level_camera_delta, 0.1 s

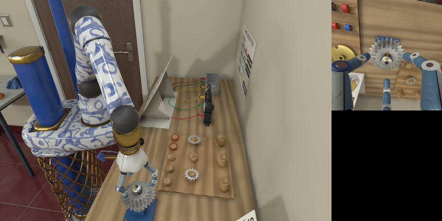R -116 573 455, 0 100 1, 53 -1 85, 84, tips 0 -50 147, 43 25 147, -43 25 147. Base. Camera 1553, -2 55 84, 100 3 0

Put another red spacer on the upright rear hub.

R510499524500500500482t500511500i491495500m509495500 B500500500
